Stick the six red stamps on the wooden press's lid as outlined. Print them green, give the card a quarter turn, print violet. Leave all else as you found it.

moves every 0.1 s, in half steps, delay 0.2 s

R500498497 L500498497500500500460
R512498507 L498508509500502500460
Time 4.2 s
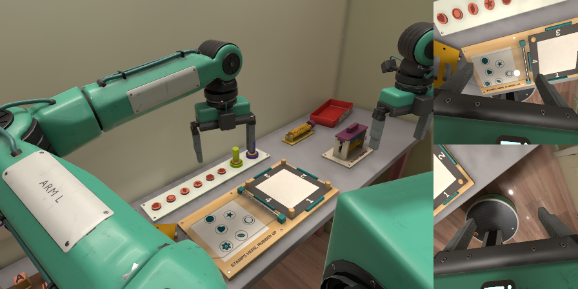C531 R597590387500600500597500525110e688547374 L500588387500600500597500524110e427545329

R531498522 L498520526500502500460
R544498532 L497536546500504500460
R547500534 L495548562500504500468
R534500524 L493556571502504501500
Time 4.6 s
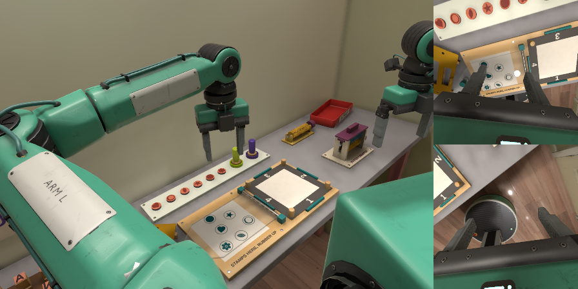C531 R602590392500600500597500525110e692548371 L499593392500600500598500522044e429548332

R515498509 L491556574502504501500
L491556574502504501500e531524535
L491558574501504498500e536528538
L493558568501504498500e536530535
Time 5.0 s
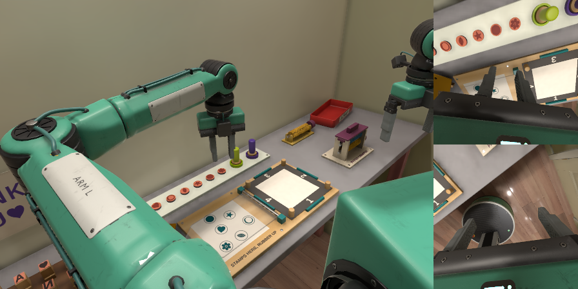C531 R607590395500600500597500525110e695550369 L498605408500600499598500519034e435554339

L493560561502504501500
L494554544502506501500
L497542523
L497528508503502500500
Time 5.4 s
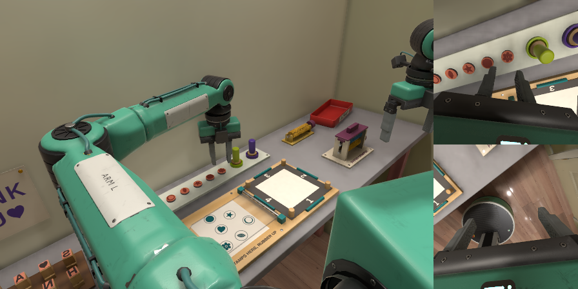C531 R607590395500600500597500525110e695550369 L496618422500600499599500515034e441560346

hold
hold
hold
hold
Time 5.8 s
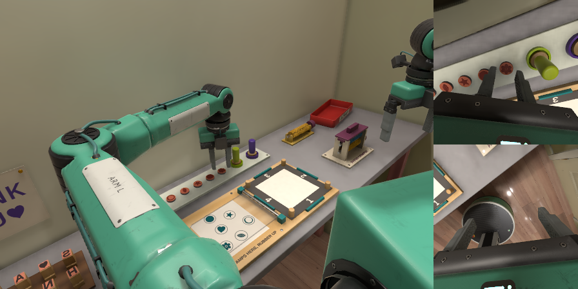C531 R607590395500600500597500525110e695549369 L496621423500600500599500515034e442562346

hold
L500498497
R498496496 L501496496
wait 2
L498500499
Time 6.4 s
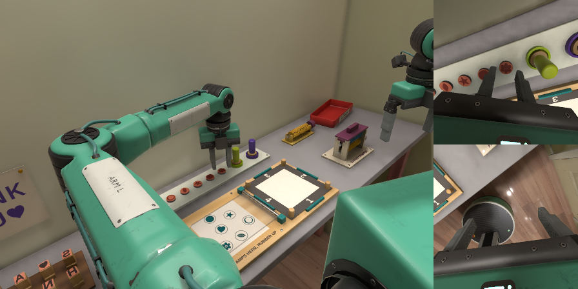C531 R607589395500600500597500525110e695549369 L496621423500600500599500515034e442562346

L497514500500502500500
L497526500
L500524500
L500512500
hold
